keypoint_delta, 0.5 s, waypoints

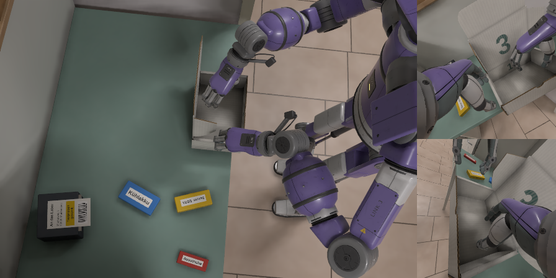R 117 1291 613, -4 100 3, -64 0 -77, 60, tips 15 13 126, 20 84 126, 4 91 125, -13 90 122. L 144 1235 444, -10 98 18, 98 12 -16, 54, tips 15 -12 124, 21 -82 125, 4 -82 125, -13 -82 121. Base. Camera 1354, 5 94 34, 100 -6 0

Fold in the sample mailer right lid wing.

R505469532508501474509501515t500504498i500493499m500484500r500484500 L509500543534503451484507490t500515500i500486500m500486500r500486500 B500500500
